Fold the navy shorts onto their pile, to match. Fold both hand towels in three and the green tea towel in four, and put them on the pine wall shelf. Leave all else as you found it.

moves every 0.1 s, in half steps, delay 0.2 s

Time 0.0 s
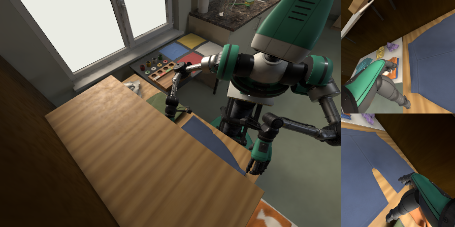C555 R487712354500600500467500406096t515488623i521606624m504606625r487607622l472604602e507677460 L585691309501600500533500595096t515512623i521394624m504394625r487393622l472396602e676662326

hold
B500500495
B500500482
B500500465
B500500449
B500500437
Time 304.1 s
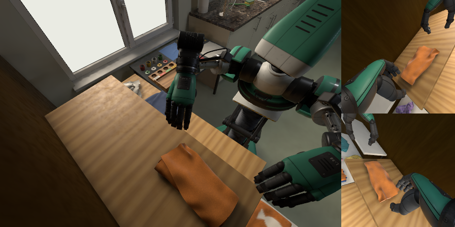C555 R505603312497598481478481404048t515515625i521578625m504577625r488578622l472581609e517621402 L554603267482598495594519530047t515484625i521422626m504422626r487422622l472420609e632625298

R500498500 L501498498498500499500
R500500500500500500500
hold
L499500502
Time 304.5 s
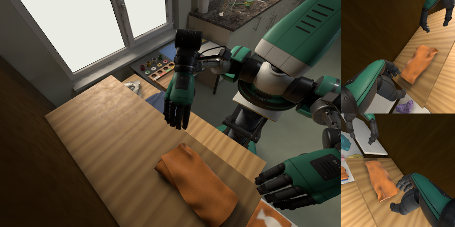C555 R505602312497598483479482404048t515515625i521578625m504577625r488578622l472581609e518620401 L554602266484598495594517529047t515484625i521422626m504422626r487422622l472420609e631623299

L502502501501502503500
R499502502496496499500 L504504501500504504500
R499508504492490499500 L504506500502510507500
R495514507490486498500 L504510500501514509500
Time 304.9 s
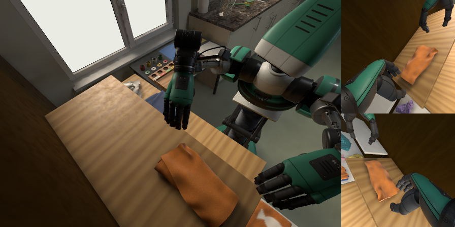C555 R505603312498598481480481404048t515515625i521578625m504577625r488578622l472581609e517621402 L555603266481598495594519527047t515484625i521422626m504422626r487422622l472420609e632625298

R495518509488482498500 L507514498501520513500
R495520509484480498500 L509518499503524516500
R496522509482478497500 L510520497504526518500
R496522509482476496500 L510522497504526518500
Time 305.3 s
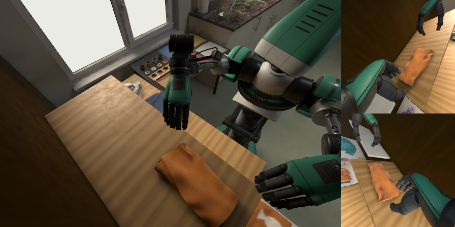C555 R504606313501596473491473404048t515515625i521578625m504577625r488578622l472581609e513628406 L555605266473596499595527515047t515484625i521422626m504422626r487422622l472420609e634631296

R495522509484476496500 L509522499504526518500
R493522508484476496500 L509520499503526516500
R495522509482476497500 L507520498503526516500
R495524509482478496500 L507520498503526516500
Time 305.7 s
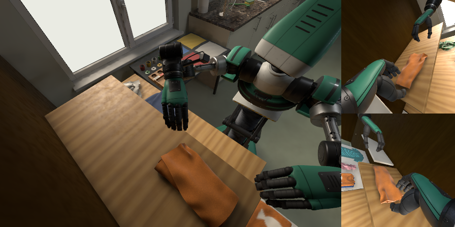C555 R503610314508592463506462408048t515515625i521578625m504577625r488578622l472581609e510637410 L557610266462592507592538499047t515484625i521422626m504422626r487422622l472420609e636640293

R495524509482478496500 L507522498504526518500
R495524509482476496500 L508522496504526518500
R493524508484476498500 L508522496504526517500
R493522506484476498500e499528508 L507522498503526516500
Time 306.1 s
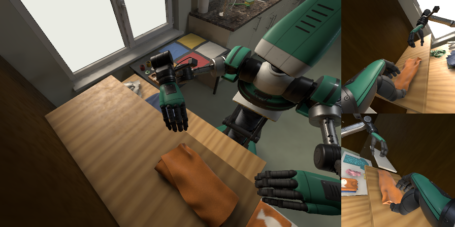C555 R502616316518586452521449417048t515515625i521578625m504577625r488578622l472581609e509646412 L558614266452586518584551481047t515484625i521422626m504422626r487422622l472420609e636646293

R493522506482476496500 L507520498502526518500
R495524509482476496500 L507522498502526518500
R495522507484478496500 L507520498503524516500
R495520507485480499500 L505518498503522514500
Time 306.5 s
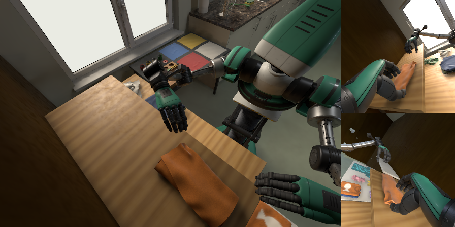C555 R501620317527580446531440426048t515515625i521578625m504577625r488578622l472581609e509652413 L559618266446580527574560469047t515484625i521422626m504422626r487422622l472420609e635649293

R494516504488484498500 L504514500502518511500
R497512503492488499500 L504510501501514509500
R499508502496492499500 L502506501500508504500
L502502501501504503500
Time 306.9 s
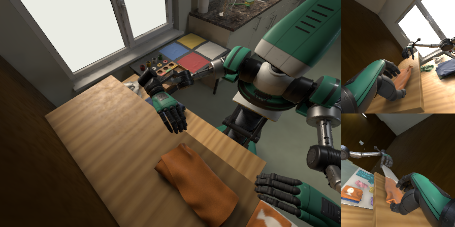C555 R501623317535575443539434436048t515515625i521578625m504577625r488578622l472581609e510655412 L560621266444574536563567461047t515484625i521422626m504422626r487422622l472420609e634650294

hold
R501498503500500500500
hold
R500486500496500499500 L500488500501500503500
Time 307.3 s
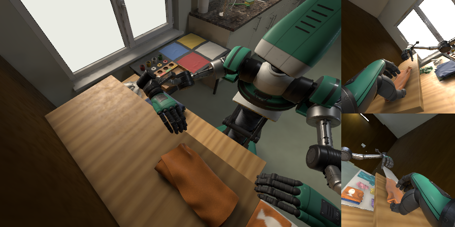C555 R501624317536574444539433437048t515515625i521578625m504577625r488578622l472581609e510655411 L560621266443574537562567460047t515484625i521422626m504422626r487422622l472420609e634650294

R503464499493500495500 L499468502504500506500
R505446498489500494500 L499450504507500509500
R507440498488500493500 L499444504507500511500
R504450500489500494500 L501458503505500510500
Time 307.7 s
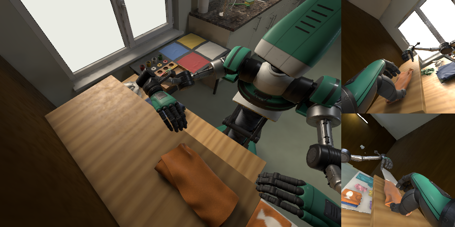C555 R501618317538571441538430440048t515515625i521578625m504577625r488578622l472581609e510654410 L559616266441571538560571462047t515484625i521422626m504422626r487422622l472420609e633647294

L501478503
R500494500498500499500
hold
hold
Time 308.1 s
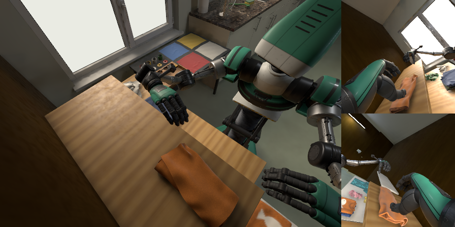C555 R502611317540567437536426443048t515515625i521578625m504577625r488578622l472581609e510652408 L559610267438567540557574464047t515484625i521422626m504422626r487422622l472420609e633644295

R500500500t500503500i500499500m500499500r500498500l500497500 L496498500499498497500t500495500i500506500m500506500r500506500l500505500
R499502497t501511498i500494499m500497499 L491498501498494493500
R498504495498498499500t500503500i500498500m500499500r500498500 L484498503495490490500t500495500i500506500r500506500l500505500
R496508494t501511498i500494499m500496499 L479500505495486485500t500495500i500504500m500504500l500504500
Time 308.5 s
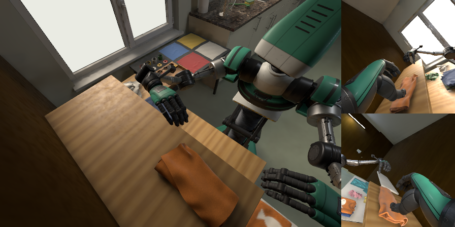C555 R501611316540567437536426443043t515518624i521576625m504576625r488577622l472578609e510652408 L558610267439569539559573464040t515481625i521426626m504426626r487426622l472423609e633643295

R495510492t500496501i500501501m500500501 L474502507494484483500t500492498i500505499m500503499r500502500
R495512492500498500500i500501500 L472504507492480480500t500499500i500501500m500502500
R495514492 L470506506491480479500t499500500
R495516490498498499500 L470506506491480479500t500502500
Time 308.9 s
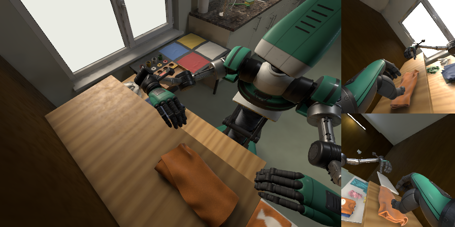C555 R501613315541566437536425444039t515521624i521574625m504575625r488576622l472578609e511652407 L553611267444577529571563468028t515474624i521431625m504430625r487429622l472427609e632642295

R495516490498498499500 L468510505493480478500t500501500
R495516490498496499500 L468512505493480478500
R497516490 L468512505491480479500
R500518489500498500500 L470512506491480479500
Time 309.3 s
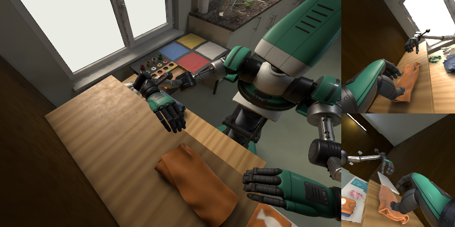C555 R499617312542566438537424446042t515519625i521575625m504575626r488576622l472578609e512653405 L547614268454588516585548477032t515477624i521430626m504430626r487430622l472427609e630640296

R500520489500498500500 L471516504492480480500
R500520489 L469516503493480478500
R500520487498496499500 L467520503494482476500
R500522487 L467526503496482475500
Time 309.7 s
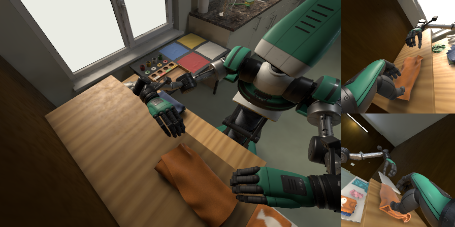C555 R499621310543566438538424447042t515519625i521575625m504575626r488576622l472578609e512654403 L542617268465593507592536486032t515477624i521430626m504430626r487430622l472427609e627636298

R501524485499496497500 L470534501497484473500
R504524484 L470538500499484474500
R506522485498498499500 L472538500498486476500
R507520488 L477536500497488480500
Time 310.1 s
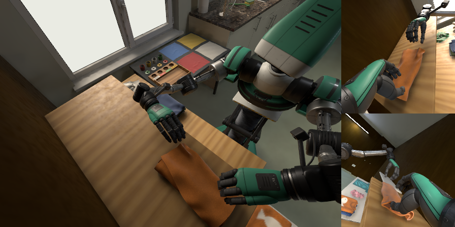C555 R500626307546564439538424448042t515519625i521575625m504575626r488576622l472578609e514655401 L536624268482598502598518497032t515477624i521430626m504430626r487430622l472427609e622630303

R504516491500498500500 L482526502497492486500
R505512493500498500500 L487518501499494491500
L494510500500496496500
L500504500499498497500
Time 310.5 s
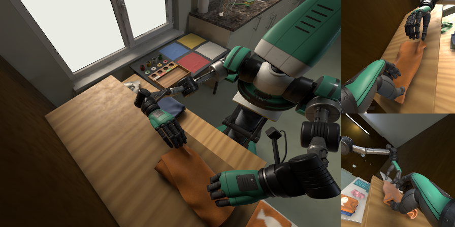C555 R501629305546564439539423449042t515519625i521575625m504575626r488576622l472578609e514657400 L532630268494600500600506503032t515477624i521430626m504430626r487430622l472427609e617625308

R500498500
hold
L500498500
hold
